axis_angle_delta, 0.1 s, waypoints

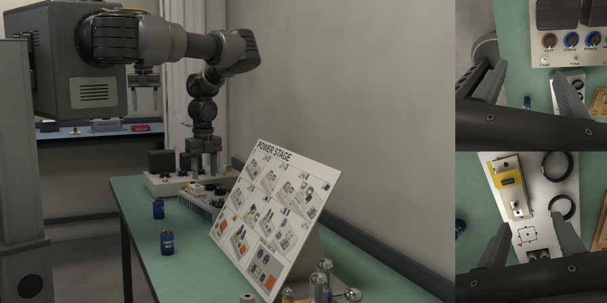R 476 -21 115, 1 1 -100, 98 -18 1, 53. L 438 272 312, 0 0 -100, 82 -57 0, 60. Base. Camera -441 -1248 490, 63 76 -19, 77 -64 -1

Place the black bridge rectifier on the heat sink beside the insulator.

right position: 2.9 -7.8 -0.4; rotation: -0.70 -0.51 -0.50 0.2
left position: 0.1 -0.2 0.0; rotation: 0.76 -0.09 -0.64 0.3
base: 0.0 0.0 0.0
